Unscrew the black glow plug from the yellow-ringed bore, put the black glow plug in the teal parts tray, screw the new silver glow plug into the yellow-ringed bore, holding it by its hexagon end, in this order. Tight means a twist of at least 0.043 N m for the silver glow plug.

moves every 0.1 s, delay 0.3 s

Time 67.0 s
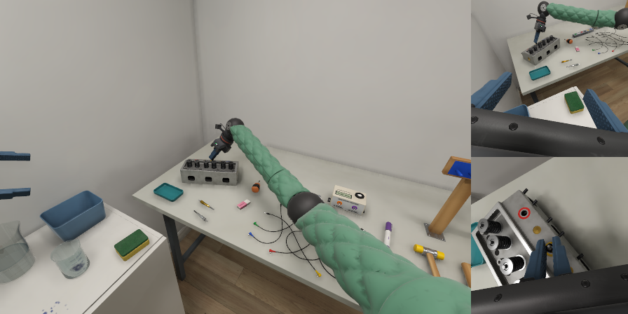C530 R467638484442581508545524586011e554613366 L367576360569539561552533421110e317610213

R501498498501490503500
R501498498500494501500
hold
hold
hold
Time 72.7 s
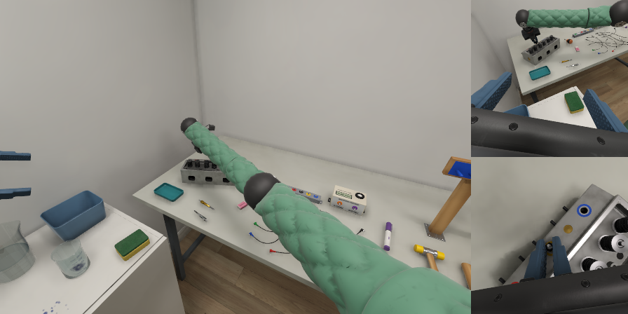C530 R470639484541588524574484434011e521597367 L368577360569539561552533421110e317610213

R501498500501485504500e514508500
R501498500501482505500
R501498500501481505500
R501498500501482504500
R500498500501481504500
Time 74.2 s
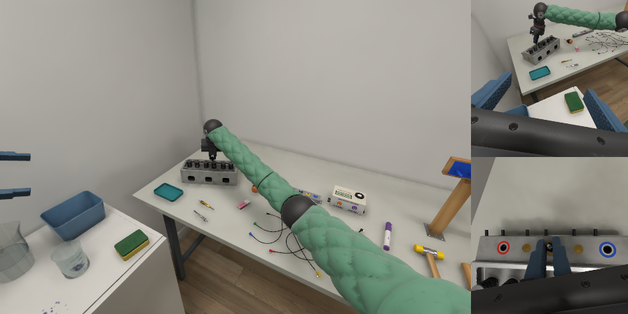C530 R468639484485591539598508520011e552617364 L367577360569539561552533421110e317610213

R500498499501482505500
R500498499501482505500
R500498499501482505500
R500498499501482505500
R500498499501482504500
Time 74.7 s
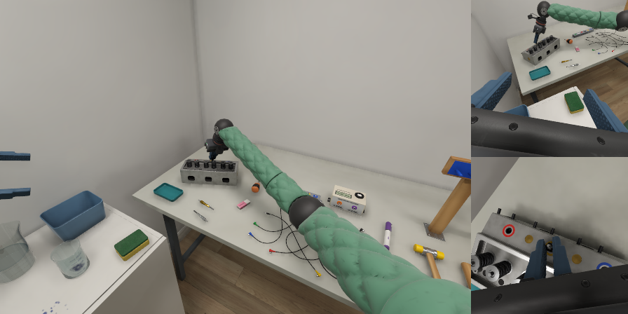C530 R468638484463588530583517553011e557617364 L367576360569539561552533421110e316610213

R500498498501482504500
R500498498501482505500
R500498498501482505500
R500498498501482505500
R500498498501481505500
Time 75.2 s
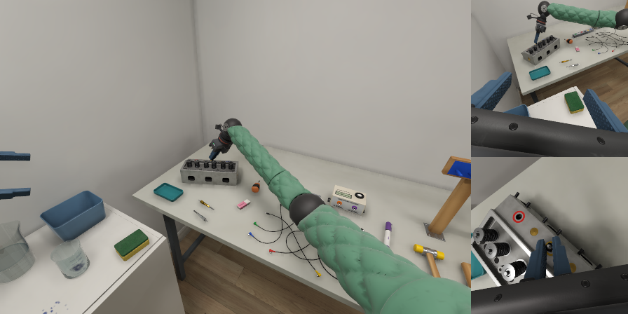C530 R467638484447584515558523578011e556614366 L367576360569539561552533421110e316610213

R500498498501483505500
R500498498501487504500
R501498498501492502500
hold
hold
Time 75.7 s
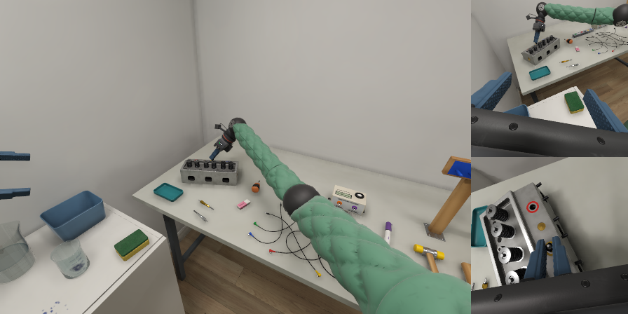C530 R467638483438578496526526593011e549606369 L367576360569539561552533421110e316610213

R501498498501500500510
R501498498500500500507
hold
hold
R502498499501501500500
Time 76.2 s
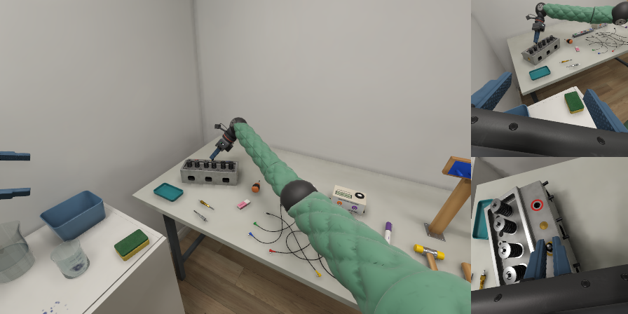C530 R467638483437577493521526594021e549605369 L367576360569539561552533421110e316610213

R502496500500505499500 L501498499
R502494500500509498500
R501493501500513497500
R502494501500517496500
R502495501500519495500
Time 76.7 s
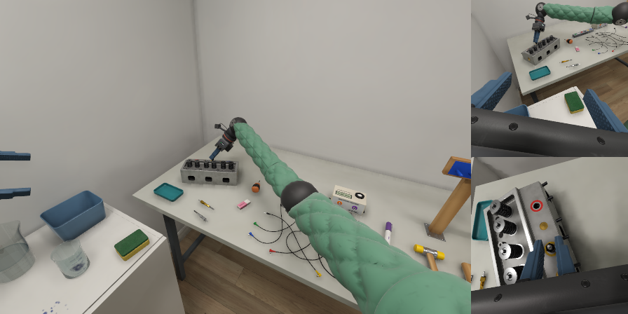C530 R467637484438578496526526593018e551607368 L367576360569539561552533421110e317610213

R502498500499519495503
R501498500499518496500
R502498500500518496500
R502499500500519495500e498500500
R502499500500519495500
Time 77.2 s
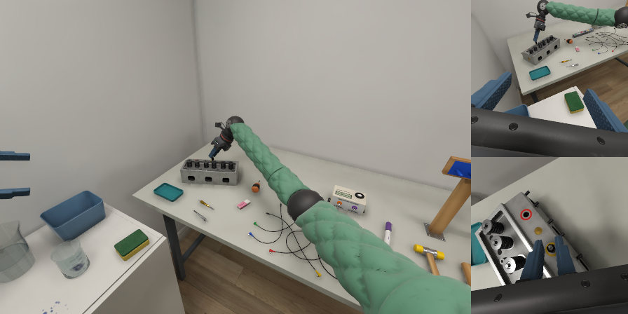C530 R467636485447583515557523579018e556614366 L367576360569539561552533421110e316610213

R502498499500518495500
R502498499499518495500
R502498499499519495500
R501498499500518495500
R501499499500518495500
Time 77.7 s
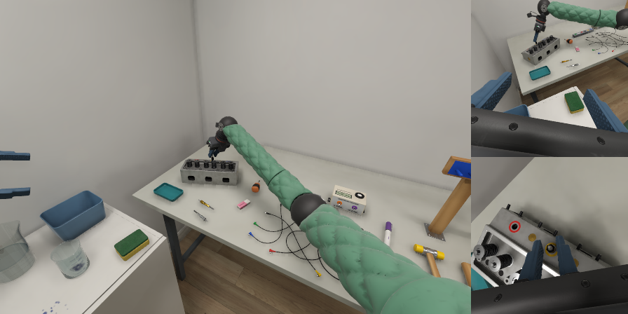C530 R468636485461587530581517556021e558615365 L367576360569539561552533421110e316610213

R502498500500518495500
R503498500500518495500
R503499499499519495500
R502499498499519495500
R502498499500518495500
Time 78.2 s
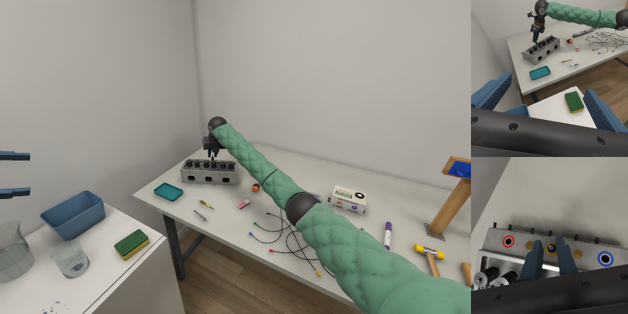C530 R468636485482590539597508524021e553615365 L367576360569539561552533421110e317610213

R502498499500518495500
R502498498500518495500
R503499498500518495500
R502500498499518495500
R502501498499519495500
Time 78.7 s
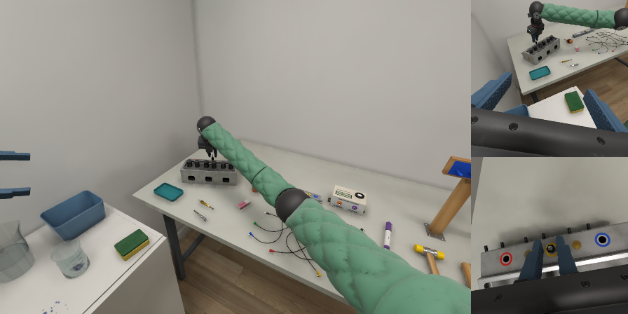C530 R469636485508591540599498485021e543610367 L367576360569539561552533421110e317610213

R501502497500519495500
R502502497500518495500
R502502496500518495500
R502500496500515496500
R502498497500511497500
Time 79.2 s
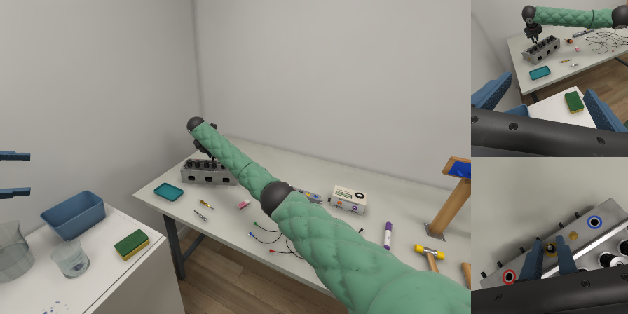C530 R470637485528590533588490454021e532604367 L368576360569539561552533421110e317610213

R502498497500506498500
hold
hold
R501498498500500501479
hold
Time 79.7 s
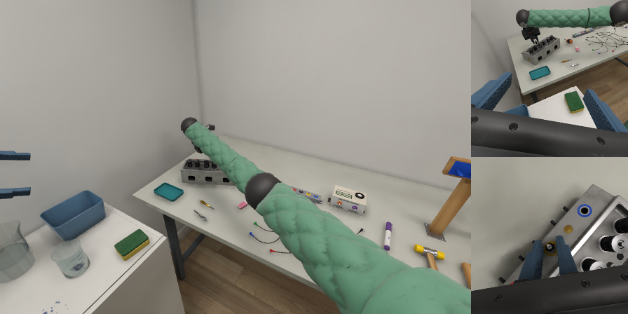C530 R470638484541588524573484434021e522597367 L368576360569539561552533421110e317610213

hold
hold
R502499498500499500500
R501499499500495501500
R501499499500491503500e504500501
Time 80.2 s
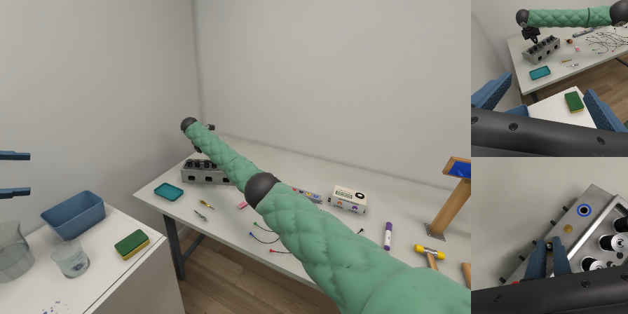C530 R470638484541588524574484434011e522597367 L368576360569539561552533421110e317610213

R501499500500486504500
R501499500501483505500
R501499500501482505500 L501499499
R501499500501481505500
R500499500501481505500
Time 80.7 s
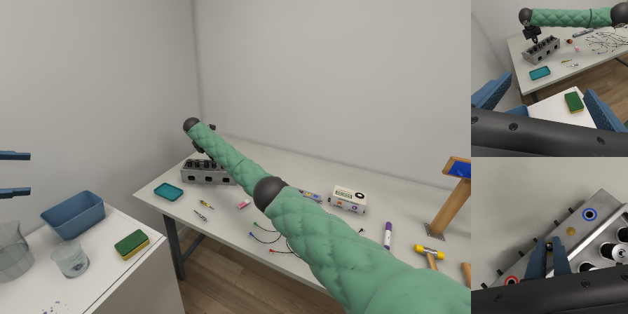C530 R470638484530590532586489450011e532603367 L368576360569539561552533421110e317610213

R500499500501482505500 L501498498
R500499500501482505500 L501498498
R500499500501481505500
R500499500501481505500
R500498500501482504500
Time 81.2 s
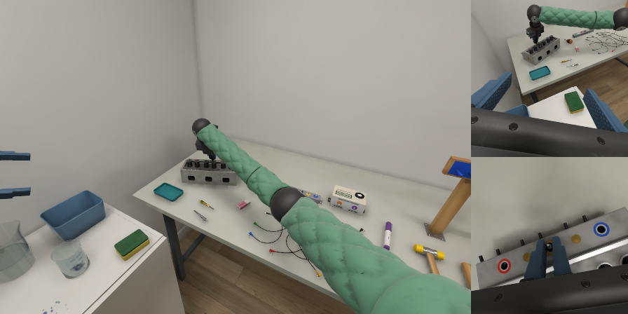C530 R469638484509591540599498483011e544611366 L367576360569539561552533421110e317610213

R500498500501481504500
R500498499501481505500
R500498499501482505500
R500499499500481505500
R500498499500481505500e502495502
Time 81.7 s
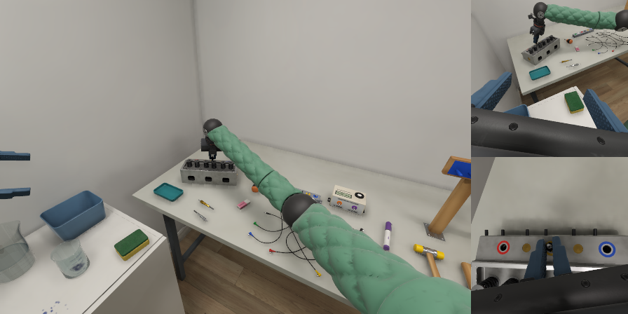C530 R468638484488591540599506516011e551615365 L367576360569539561552533421110e317610213

R500498499501481505500
R500498499501482505500
R500498499501482505500
R500498499501482505500
R500498499501482505500
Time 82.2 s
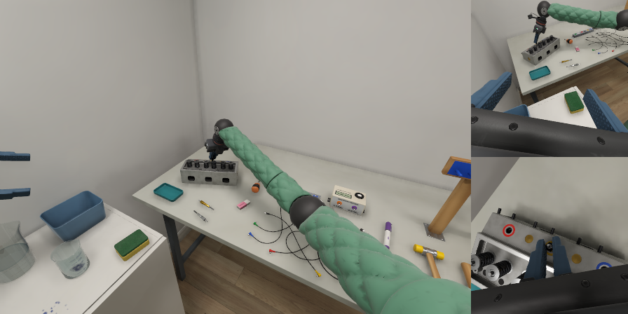C530 R468638484464588530583516553011e557617365 L367577360569539561552533421110e316610213

R500498499501482505500
R500498498501481505500
R500498498501482505500
R500498498501482505500
R500498498501481505500
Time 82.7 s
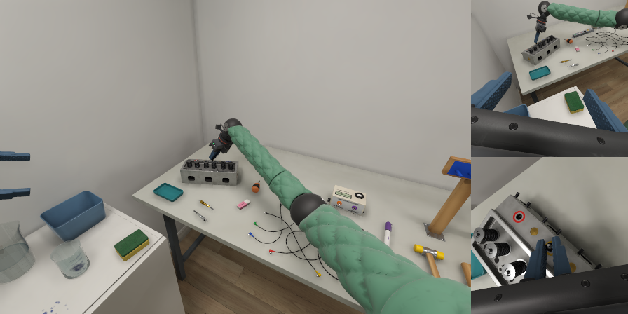C530 R467638484447583515557523579011e557614366 L367577360569539561552533421110e316610213

R500498498501482505500
R500498498501486504500
R500498498500490503500
R500498498500494502500
hold
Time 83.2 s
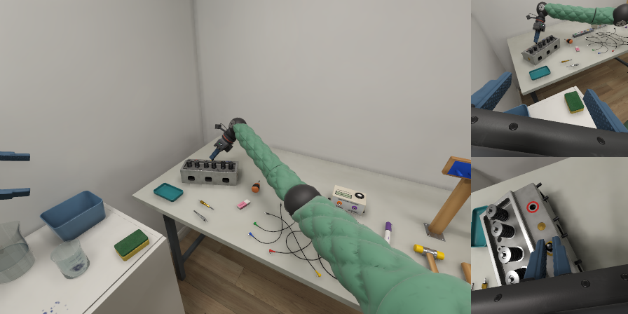C530 R467638483438578496527525593011e551607368 L367577360569539561552533421110e316610213

hold
R500498498500500500510
R500498498500500500507
hold
hold
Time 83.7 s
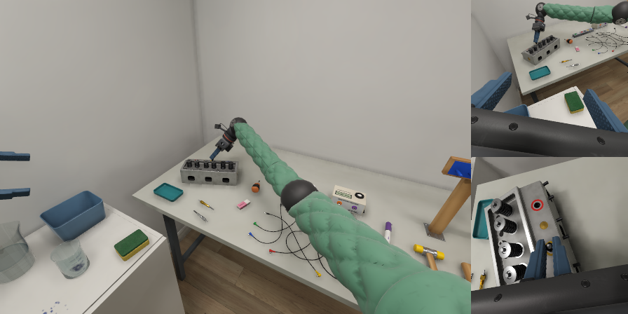C530 R467638483437577493521526594012e549605369 L367577360569539561552533421110e316610213

R503498499500501500500
R503496500500505499500
R502494500500509498500
R502493501500514497500
R502494501500517496500
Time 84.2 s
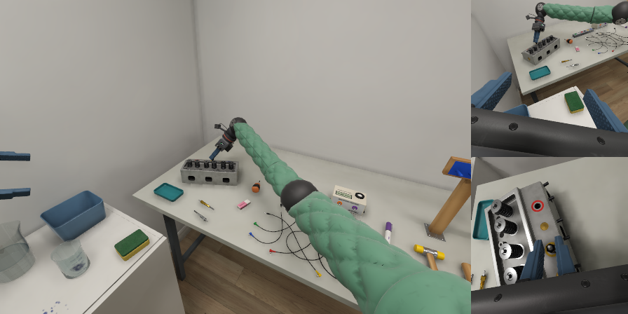C530 R467638483437578495524526594018e550606369 L368577360569539561551533421110e317610213

R501495501499518495500
R501497500499519495503
R502499500500519495500
R503499500500519495500e500502499
R502498500500518496500
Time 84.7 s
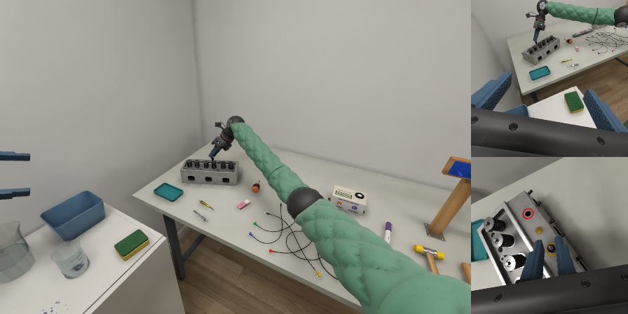C530 R467636484446583513554523581018e555612367 L367577360569539561552533421110e317610213

R501499499500518496500
R501499499499518495500
R502498499499518495500
R502498499500519495500
R502499499500519495500
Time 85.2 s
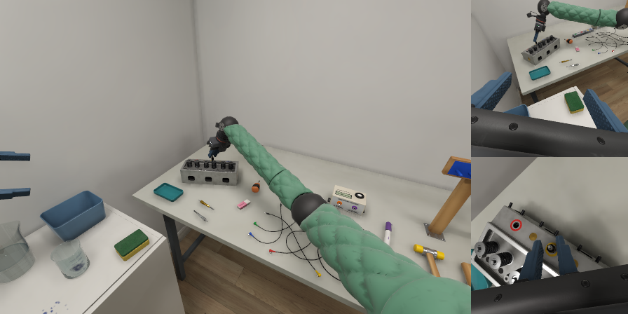C530 R468636485461588529581517556021e558615365 L367576360569539561552533421110e316610213

R501498499500518495500
R502498500499518495500
R503499500499518495500
R503499499500519495500
R502498498500519495500
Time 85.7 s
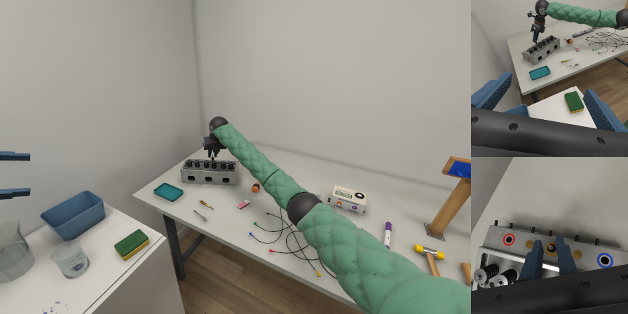C530 R468636485482591539597509524021e554614366 L367577360569539561552533421110e317610213

R502497499500519495500
R502498499500519495500e474483505
R501499498499518495500
R503499498499518495500
R502500498500518495500
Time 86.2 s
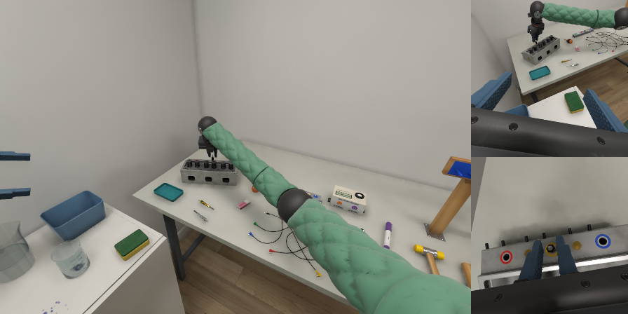C530 R469636485505591540599499488021e546610367 L367577360569539561552533421110e317610213

R502501498500519495500
R502501497499519495500
R502502496500518495500
R502503496500518495500
R502500497500515496500
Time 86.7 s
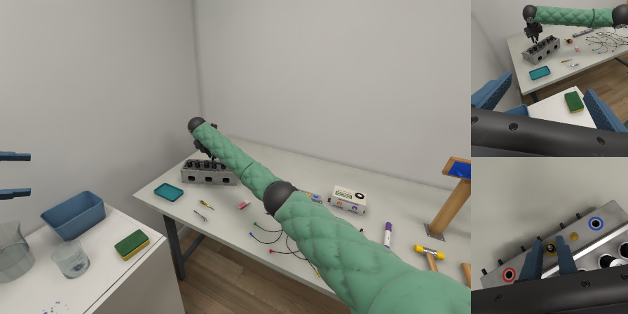C530 R470637485528590533588490454021e533603367 L368577360569539561552533421110e317610213

R502498497500511497500
hold
R502497498500502499500 L502498499
hold
R501498498500500500479
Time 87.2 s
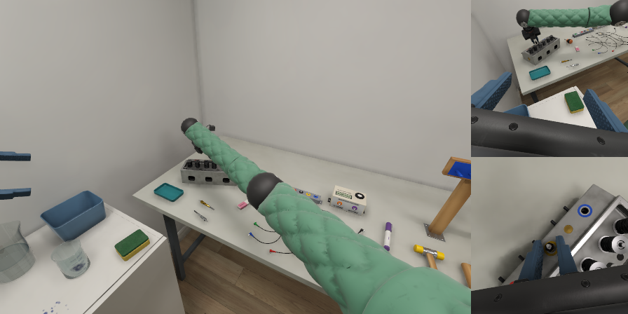C530 R470639484541588525574484435021e523597367 L368577360569539561552533421110e317610213

hold
hold
R501498498
hold
hold
hold
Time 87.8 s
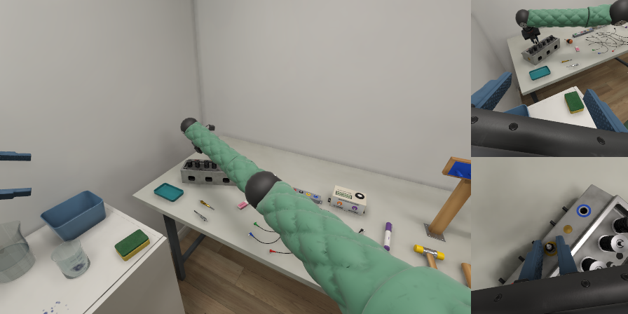C530 R470639484541588524573484434019e522596367 L368577360569539561552533421110e317610213

hold
R501498498500497501500
R501498499500493502500
R501498499500489504500
R501498499501484505500
R501498499501482505500
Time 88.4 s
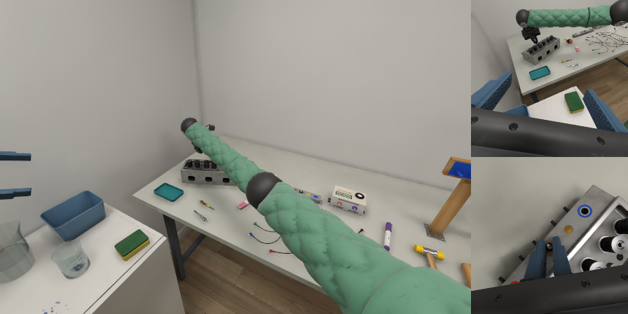C530 R470639484539588526577484438011e525598367 L368577360569539561552533421110e317610213

R501498499500482505500
R500498499500482504500e513506500
R500498499501481504500
R500498499501481505500
R500498499500481505500
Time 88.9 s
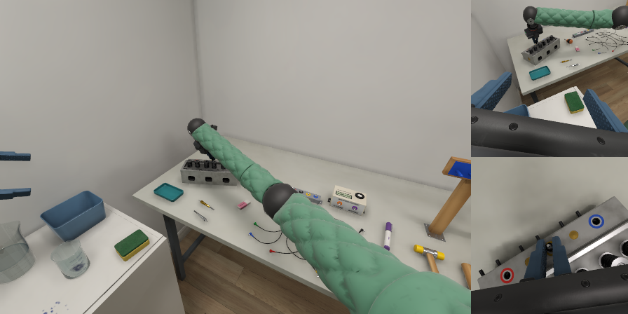C530 R469639484522591536593492463011e536607366 L368577360569539561552533421110e317610213

R500498499500481505500
R500498499501482504500
R500498499501482504500
R500498499500481505500
R500498499500481505500
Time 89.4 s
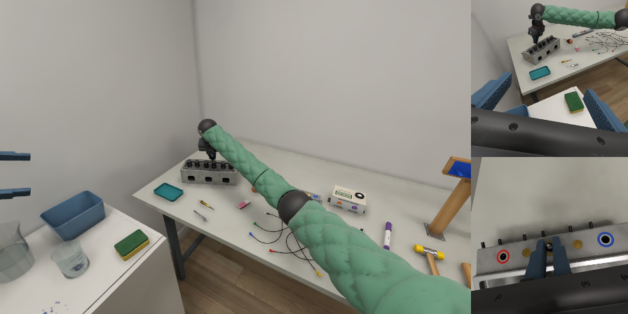C530 R469639484497591541600503502011e549614365 L367577360569539561552533421110e317610213

R500498499501482504500
R500498499501481505500e504497502
R500498499501482505500
R500498499501482504500
R500498499501482504500
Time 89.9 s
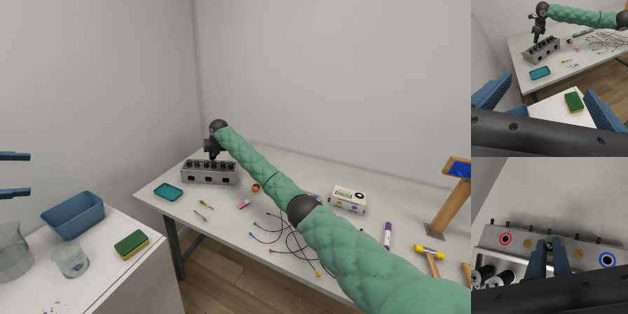C530 R468638484473589536592512537011e556616365 L367577360569539561552533421110e316610213

R500498498501482505500
R500498498501482505500
R500498498500482505500
R500498498501481505500
R500498498501481505500
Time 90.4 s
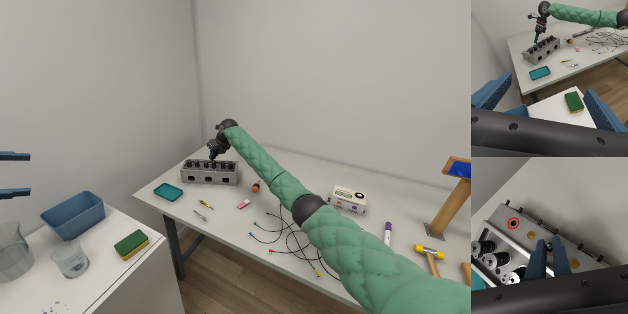C530 R467638484455586524572520567011e558616365 L367577360569539561552533421110e316610213

R500498498501482504500
R500498498501482505500
R500498498501482505500
R500498498501484504500
R500498498501487503500
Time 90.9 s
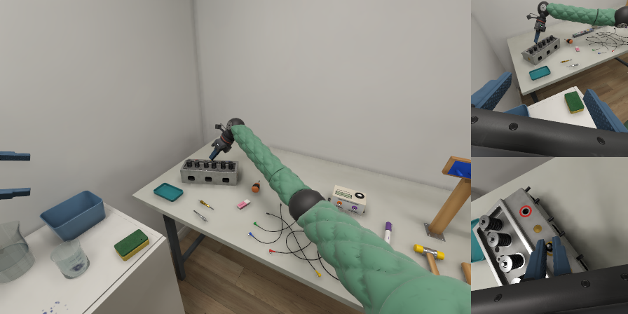C530 R467638484441581505541525588011e555611367 L367576360569539561552533421110e316610213

R500498498501492502500
R501498498500497501500
hold
hold
R501498498500500500510
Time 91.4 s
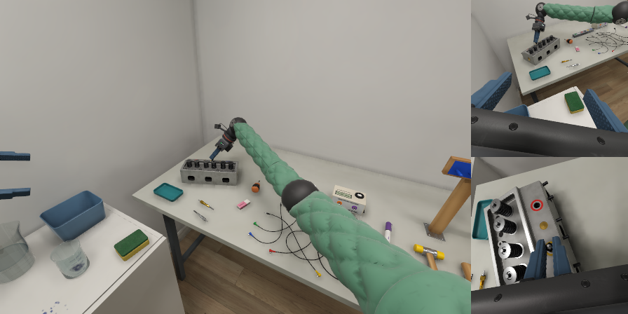C530 R467638483437578493521526594011e550605369 L367577360569539561552533421110e316610213

R501498498500500500507
hold
R502498499
R502497500500503500500
R502495500500507499500
R502494500500511497500 L501498498
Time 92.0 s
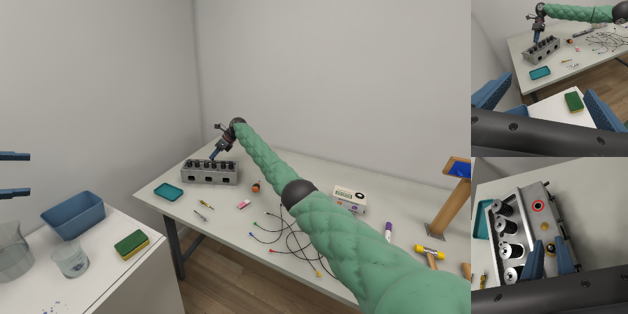C530 R467638483437578493521526594018e550605369 L367577360569539561552533421110e317610213

R502493501500516496500
R502494501499518496500
R502497500499518495500
R502499500500519495503
R502499500500519495500
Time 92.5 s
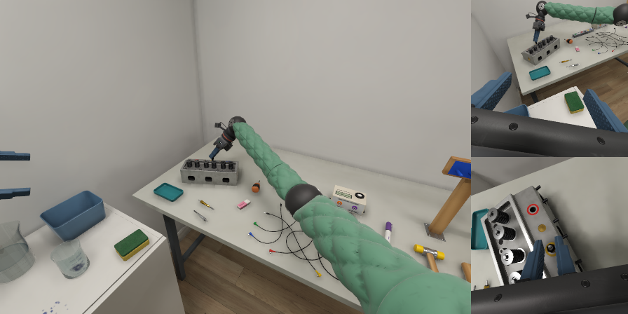C530 R467636484441581505541524588018e555610367 L367576360569539561552533421110e317610213

R502498499500519495500e499500500
R501498499500518496500
R502499499500518496500
R502499499499518495500
R502499499499519495500
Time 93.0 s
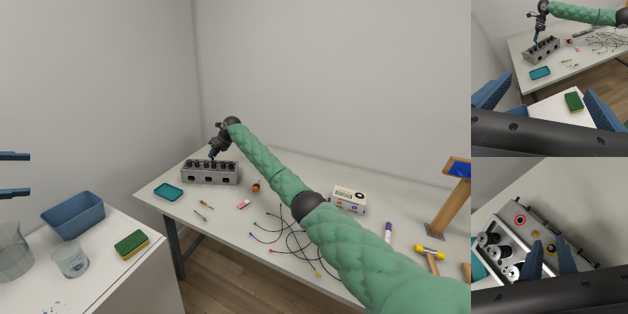C530 R468636484455586524572519567021e559614366 L367577360569539561552533421110e317610213

R502498500500518495500
R502499499500518495500
R502498499500519495500
R502499499499519495500
R502498499499518495500
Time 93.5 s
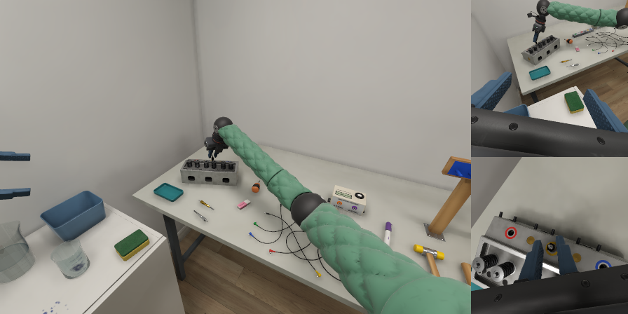C530 R468636485473589536592512538021e557614366 L367577360569539561552533421110e317610213

R502499499500518495500
R502498499500518495500
R502498498500518495500
R502498498500519495500
R501499498499519495500
